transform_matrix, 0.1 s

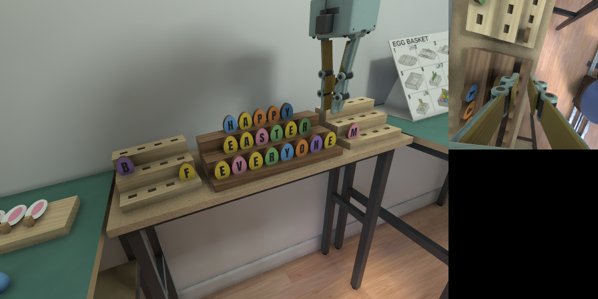R 840 -206 957, 2 -1 -100, -99 -11 -2, 21. Base. Camera 370 234 1144, 86 -24 -44, -32 -94 -11
matrix: 0.105 -0.994 0.019 0.840 -0.994 -0.105 -0.006 -0.206 0.008 -0.019 -1.000 0.957; gripper: 0.021
base: 0.000 0.000 0.000

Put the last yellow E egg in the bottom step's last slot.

matrix: 0.276 -0.961 0.031 0.826 -0.961 -0.277 -0.008 -0.191 0.016 -0.027 -0.999 0.988; gripper: 0.061
